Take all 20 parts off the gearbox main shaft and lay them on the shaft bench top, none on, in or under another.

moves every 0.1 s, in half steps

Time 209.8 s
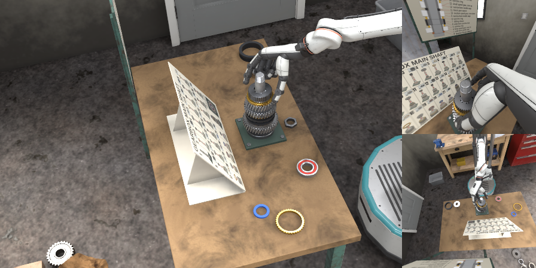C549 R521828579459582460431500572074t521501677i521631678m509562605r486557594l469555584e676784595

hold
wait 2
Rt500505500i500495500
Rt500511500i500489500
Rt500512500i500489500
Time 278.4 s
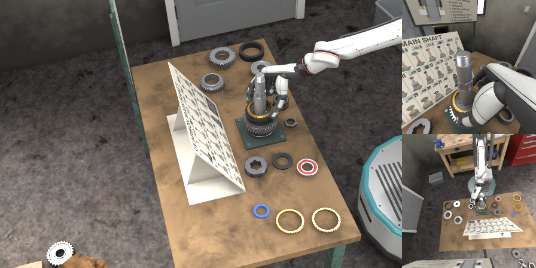C549 R521849579459582460431500572056t522513677i521619678m509562595r486558585l470557577e676784595

R502496499m500500496r500501496l500501497
R502478499m500501496r499501496l500501497
R503452501
R503418501m500502498r499502498l500501499
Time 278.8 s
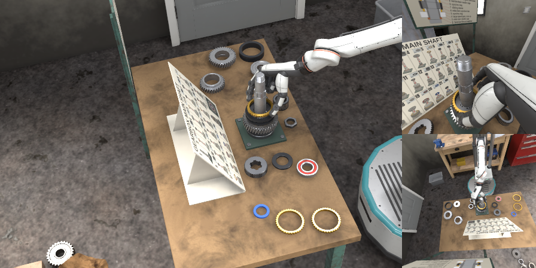C549 R521845578459582460431500572057t521513677i521619678m509563590r486559581l469559573e676784595

R503398501
R501388502
R501388502
R503388501
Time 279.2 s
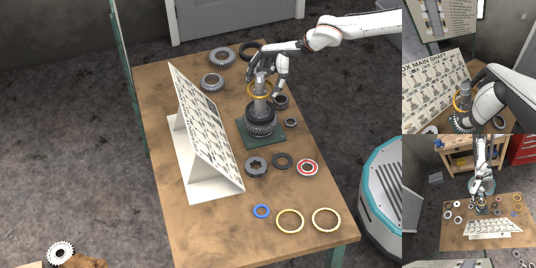C549 R521822579459582460431500572057t521513677i521619678m509564589r485560580l469559572e676784595

R502394499
R501408493
R501430482498496501500
R497460458498494501500
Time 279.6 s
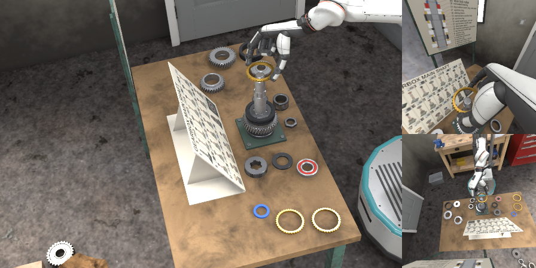C549 R521803577460582460430500571057t521513677i521619678m509564589r485560580l469559572e671785594

R494486431501494502500
R492516412501492502500
R494532405498490501500
R493544403498488501500
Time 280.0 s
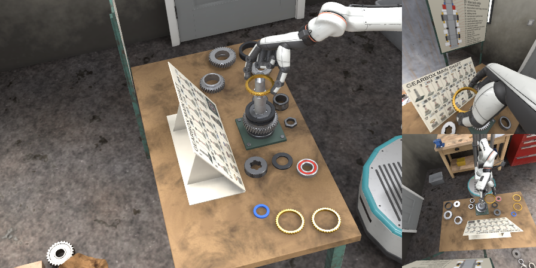C549 R520805559462582458426500567057t521513677i521619678m509564589r485560580l469559572e667787590

R493546407499488503500
R493550409498488501500
R494552411498488501500
R494552411498486501500
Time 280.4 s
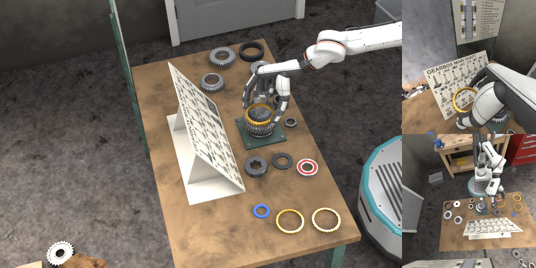C549 R518816538466582454420500560057t521513677i521619678m509564589r485560580l469559572e665789585

R493554414500486500500
R493552414498486501500
R493554407498486501500
R492552412498486501500
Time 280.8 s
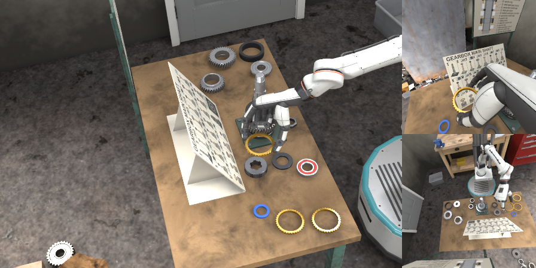C549 R517829518471582451414500552057t521513677i521619678m509564589r485560580l469559572e659792579

R493552414498486501500
R492552412498486501500
R490550413499488503500
R490552413498488501500
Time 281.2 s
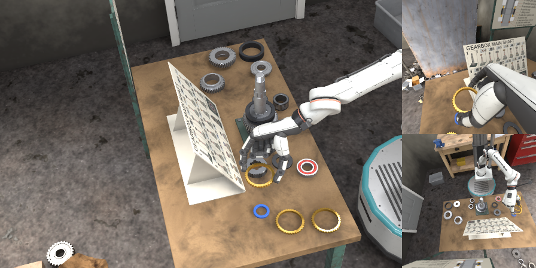C549 R515841498476583449410500543057t521513677i521619678m509564589r485560580l469559572e652798571

R492554412498488501500
R492556416498490501500
R493558418496490502500
R493570429496490502500
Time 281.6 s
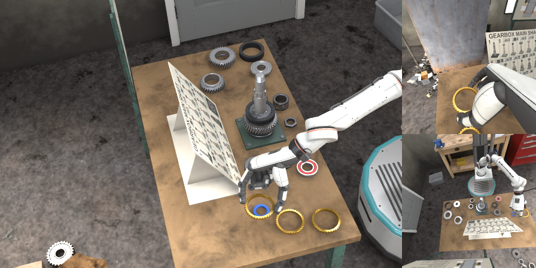C549 R514854478481582447406500535057t521513677i521619678m509564589r485560580l469559572e645808562

R495580443498492501500
R496580467
R499570487499498503500
R498550501
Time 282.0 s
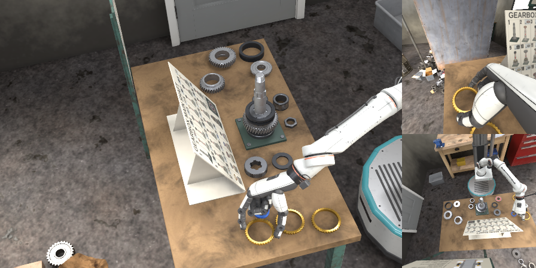C549 R513872469483582446405500531057t521513677i521619678m509564589r485560580l469559572e642814557

R500526504
R500506504498500501500
hold
hold
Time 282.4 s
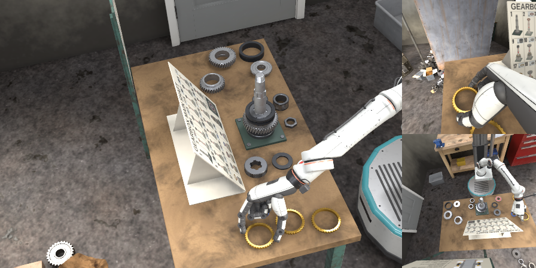C549 R513876469482582445405500531057t522513677i521619678m509564589r485560580l469559572e641815557

Rt500514499i501486499
Rt500505500i501495500
R502496504t500499500i500501500
R502492504t500499500i500501500
R503476503t500498500i500501500
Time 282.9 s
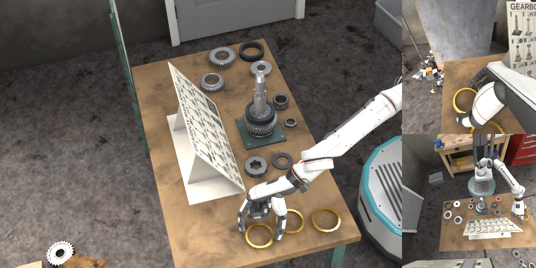C549 R513875469482582445405500531059t522512677i521620678m509564589r485560580l469559572e641815558

R506456508t500497500i500503500m500500501r500500501l500500501
R511434526500502500500t500492500i500509500m500498507r501497504l500500504
R519424549500504500500t500492500i500510500m500499508r500498508l500499505
R528434571500506500500m500500508r500499506l501497507
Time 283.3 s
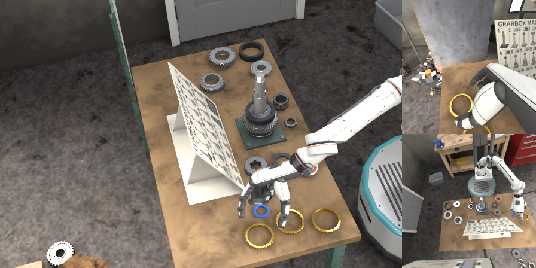C549 R516861476481582446406500533071t522504677i521630678m509563597r486558586l469558577e645808561

R535452585500508500500i500502500m500500508r500499504l501498504
R537470595502508499500m500499507r500500503l500500502
R538478597501510497500m500499505r500500503l500500502
R539480601501512497500r500500503
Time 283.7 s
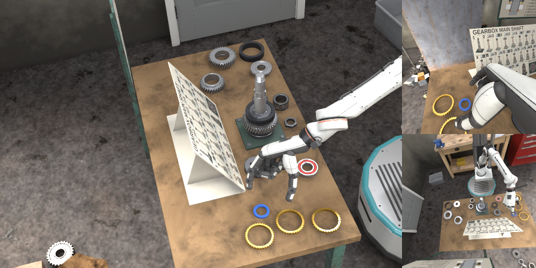C549 R523855497477581447408500540073t521502677i521630678m509562605r486558590l469557581e657795573

R539480601502512499500r500500503l501500502
R539482601502512499500m500500501r500500503l501500502
R539482601501512497500
R538482599501512497500l500499501
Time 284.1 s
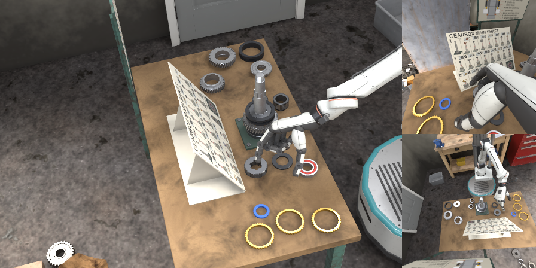C549 R531851518472581449412500548073t521502677i521630678m509562606r486557593l469557583e670787583

R538482599502514499500l500499501
R539482601502514499500l501499501
R541480600501514497500
R540480598501512497500
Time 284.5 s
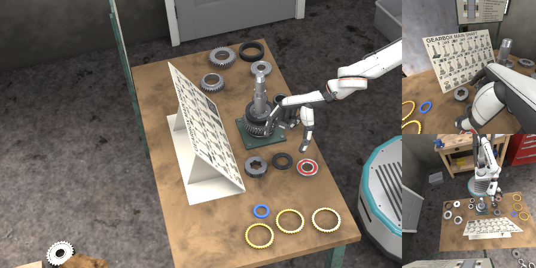C549 R539847540467581452418500557073t521502677i521630678m509562606r486557594l470556584e684783591

R538482599502512499500
R537482600502514499500
R534482599501514497500
R521484600501512497500
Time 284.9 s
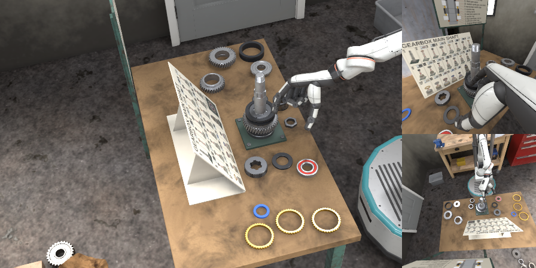C549 R546843561463581455423500564073t521502677i521630678m509562606r486557594l470556584e697781597

R502486600502510499500
R473492588502510499500
R445500570501510497500
R423514549501510497500
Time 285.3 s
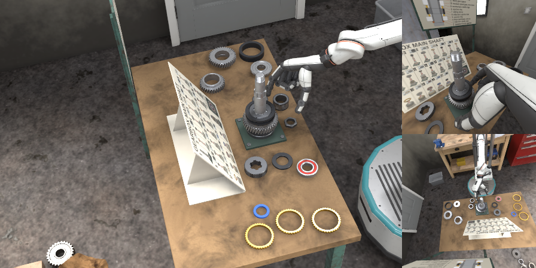C549 R538842579461582458428501569073t521502677i521630678m509562606r486557594l470556584e694781597

R415526530503508501500
R427542508503506501500
R440550493501504502500
R463538485
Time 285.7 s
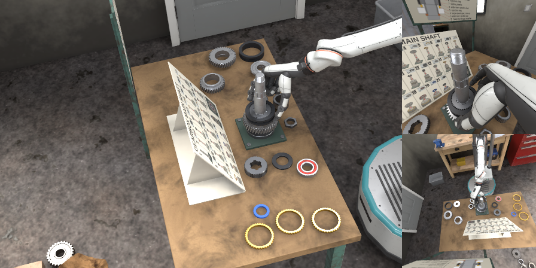C549 R523851580460582460430501571073t522502677i521630678m509562606r486557594l470556584e678784595

R479526487
R492510492
R499502498
hold
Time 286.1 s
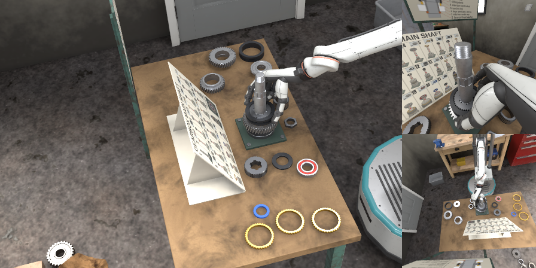C549 R521854578459582460430500572073t522502677i521630678m509562606r486557594l470556584e675784595

hold
Rt500502500i500497500
Rt500504500i500495500
Rt500504500i500495500
Rt500504500i500495500
Rt499500500i500499500
Rt500512500i501488500m500500498r500500498l500500498
Rt501525500i502475500m500499495r500500496l500500496
Rt502534498i503466498r500500496l501500496
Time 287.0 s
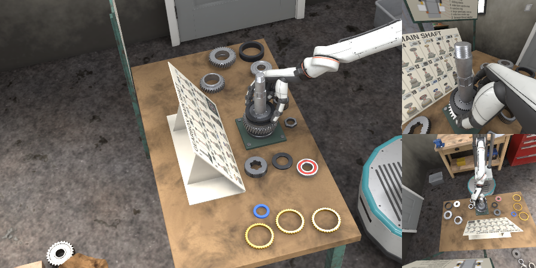C549 R521854578459582460430500572065t522507677i521625678m509562603r486557592l470556582e675784595

Rm500500495r500500496l501501496
Rt501535497i502465497m500500495r500500496l501501496
Rr500501496
Rt502535497m500500496r500501496l500501497
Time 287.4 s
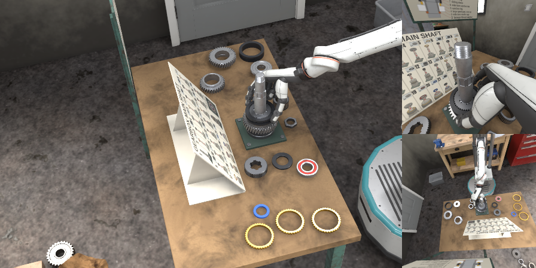C549 R521854578459582460430500572064t521508677i521624678m509562597r486557586l470557578e675784595

Rm500500496r500501496l500501497
R503494501
R503476501m500500496r499501496l500501497
R503450501
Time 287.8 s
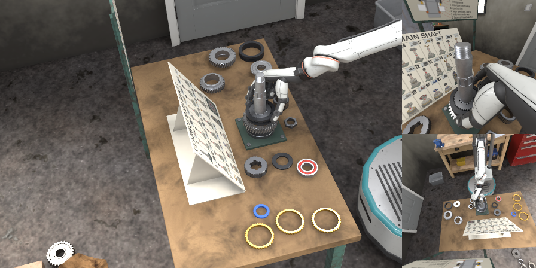C549 R521853578459582460430500572064t521508677i521624678m509562592r486558582l470558574e675784595

R501414502m500501497r499502498l500501498
R503390501
R503382501m500502498r500502499
R503384501
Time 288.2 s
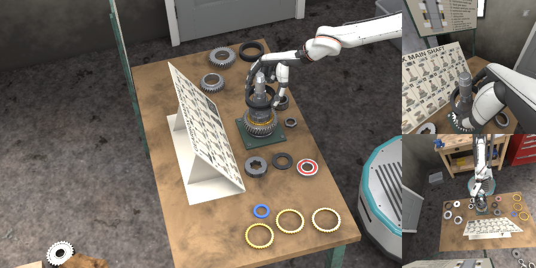C549 R521832578459582460430500572065t521508677i521624678m509563589r486560580l469559572e677784595

R503388501
R501388502
R501392502
R500402504
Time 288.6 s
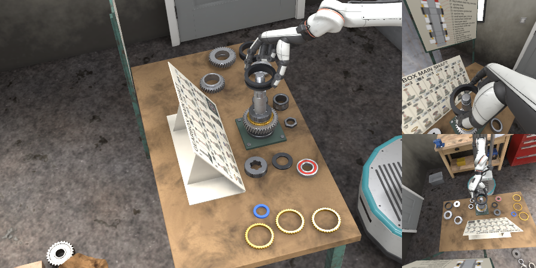C549 R521809579459582460430500572065t521508677i521624678m509564589r486561580l469559572e673785594

R492424521498502501500
R482452543498506501500
R466486567501510502500
R460508583501514502500
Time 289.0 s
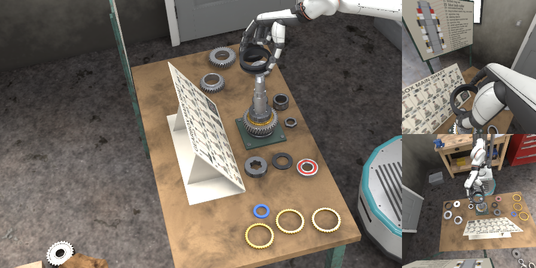C549 R517799587458582462434500575065t521508677i521624678m509564588r486561580l469559572e665788595

R460536583499518503500
R466558573499518503500
R473578558501520502500
R479588546501522502500
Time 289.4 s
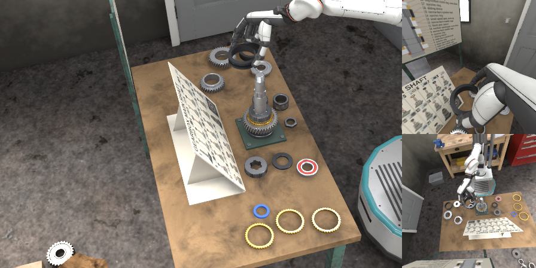C549 R508811603453582467444501583065t521508677i521624678m509564588r486561580l469559572e660790598

R484596538501522502500
R486598532501522502500
R487598530501522502500
R487600530502520499500
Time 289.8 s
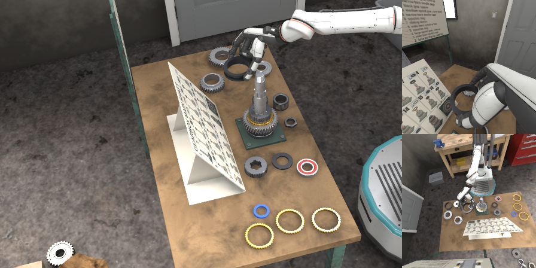C549 R504833611448582475458501591065t521508677i521624678m509564588r486561580l469559572e658791598

R489600529502520499500
R488600527500518500500
R490600522501516502500
R493602518503514501500
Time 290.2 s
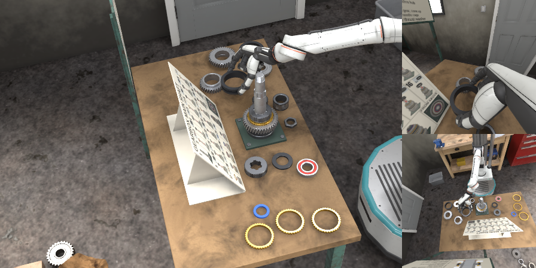C549 R500856618445582482470501595065t521508677i521624678m509564588r486561580l469559572e652794598

R498590510502510499500
R502574504
R503550501500502500500
R502526499
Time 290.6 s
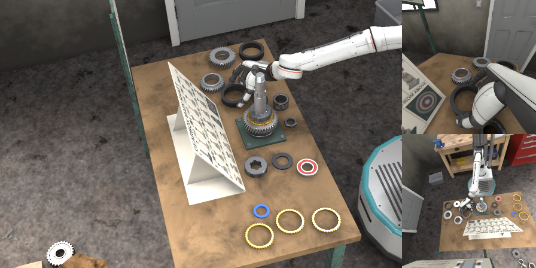C549 R500874619445582485474500597065t521508677i521624678m509564588r486561580l469559572e648797598

R504506498
hold
hold
hold
R500498500t501517500i501482500
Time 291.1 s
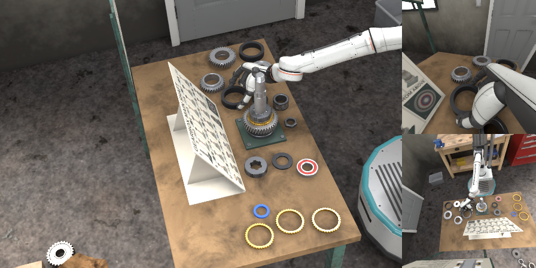C549 R500875619445582485474500597065t521508677i521624678m509564588r486561580l469559572e647797598

R500496500t501500500i500499500
Rt500499500i500501500
R503492501t500499500i500501500
R504476500t500499500i500502500
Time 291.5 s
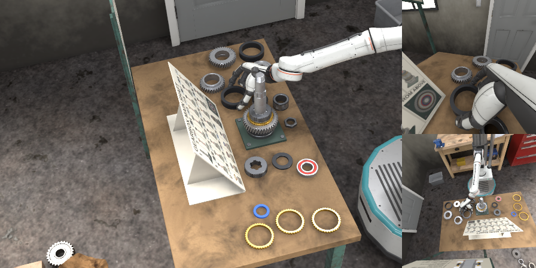C549 R499875619445582485474500597069t521505677i520627678m509564588r486561580l469559572e647797598

R507454497t500498500i500502500
R518428492500494500500t500497500i500504500
R529410485500486500500m500498506r500499502l501498504
R545404478500478500500i501502500m500497510r500497509l500498505
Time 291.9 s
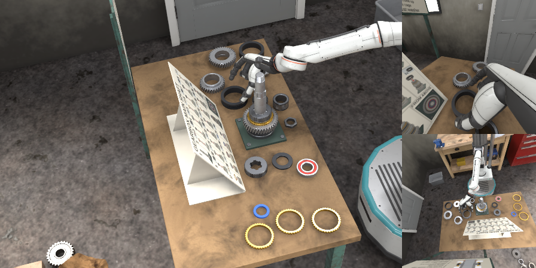C549 R503860617445582483470500595073t521502677i520630678m509563590r486560580l469558573e654793598

R556414469499474498500m500499512r500499507l501498508
R562426458499470498500m500500509r500499504l501499506
R564438446500468500500m500501506r500500503l500500504
R559458431500466500500m500500504l500500502
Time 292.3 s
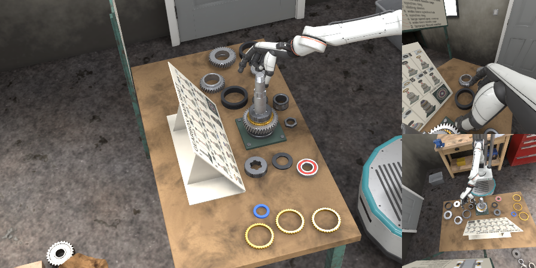C549 R516844608450582472451499587073t521502677i521631678m509562603r486558588l469556581e671785598

R553476416497466499500r500500503l500500503
R537504410497472499500r500500503
R521524408499476498500r500500503
R503544420499484498500r500499502l501499501
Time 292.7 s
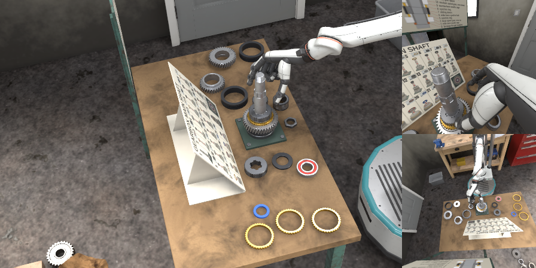C549 R524843588457582462433499575073t521502677i521631678m509562605r486558592l469556584e680783596

R488550438497492499500r500499502
R484544459497496499500
R487528480
R495512493
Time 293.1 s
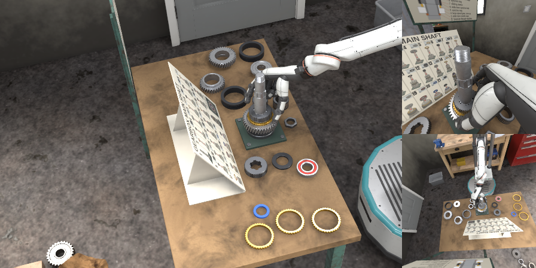C549 R522852578459582460431500572073t521502677i521631678m509562605r486557594l470555585e675784595

R500502500
hold
hold
Rt501502500i500497500
Rt501508500i500491500
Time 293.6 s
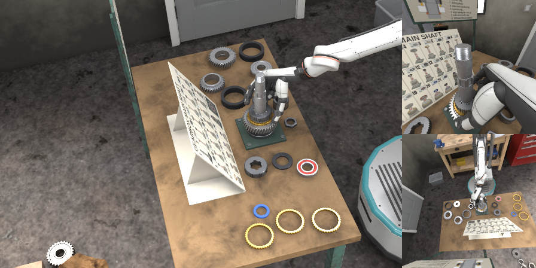C549 R521853578459582460430500572071t521503677i521629678m509562605r486557594l470555585e675784595

Rt500511500i500488500
Rt500511500i500488500
Rt500510500i500488500
Rt500510500i500488500
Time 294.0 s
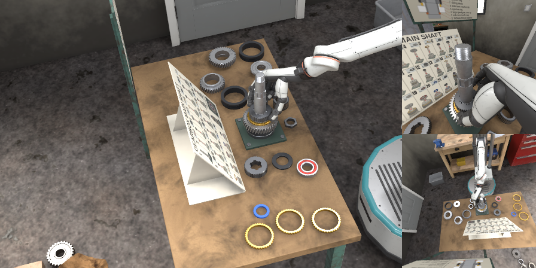C549 R521853578459582460430500572050t522516677i521614678m509562605r486557594l470555585e675784595

Rt500510500i500501500
Rt500503500i500495500
Rt501516498i502481497m500500497r500501497l500501497
Rt502528495i503467494m500499495r500500496l501500496
Rt502533494i504464493r500500496l501501496
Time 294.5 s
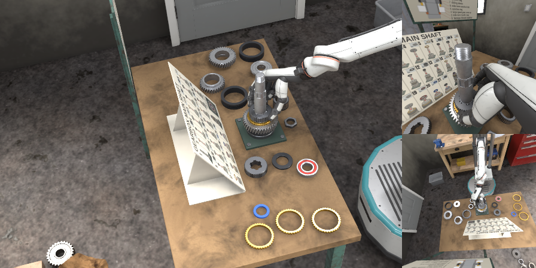C549 R521853578459582460430500572047t522519677i521612678m509561601r486557590l470556581e675784595

Rt502536493i504463492m500500495r500500496l501501496
Ri504463492m500500495r500500496l501501496
Rr500501496
Rm500500496r500501496l500501497
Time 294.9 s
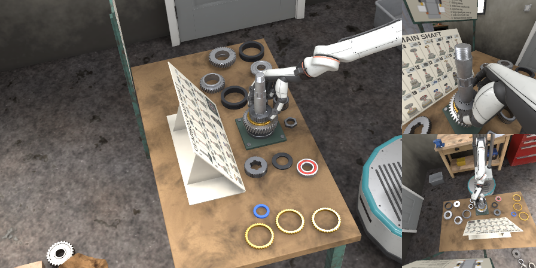C549 R521853578459582460430500572046t522519677i521612678m509561596r486558586l470557577e675784595

R503494501m500500496r499501496l500501497
R503474501
R503450501m500501497r499501497l500501497
R503414501
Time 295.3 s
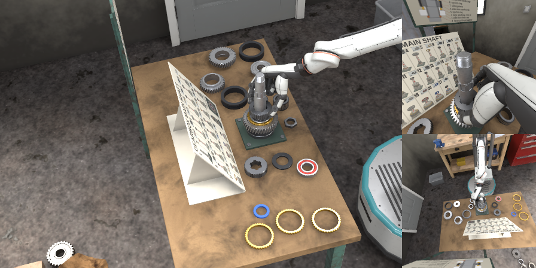C549 R521847578459582460431500572046t521520677i521612678m509562591r486558581l469558573e676784595

R503394501m500502498r500502498l500501498
R503382501
R503382501m500502498r500502499
R503384501
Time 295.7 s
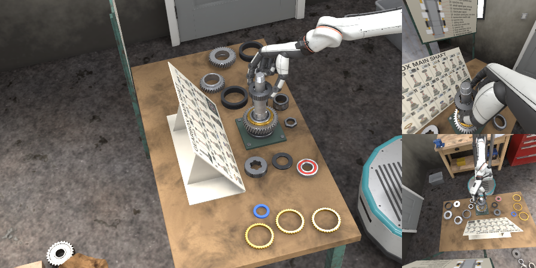C549 R521823578459582460431500572048t520519677i521612678m509564589r486560580l469559572e676784595

R503382501
R503392501
R502402506
R497428523500498500500
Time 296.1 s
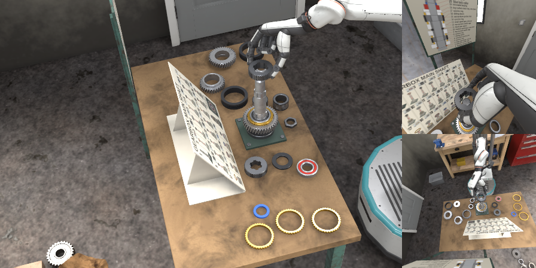C549 R521801579459582460431500572048t520519677i521612678m509565589r486561580l469559572e672785594

R490454543498496501500
R484492568498494501500
R480518589499492503500
R480542594499492503500
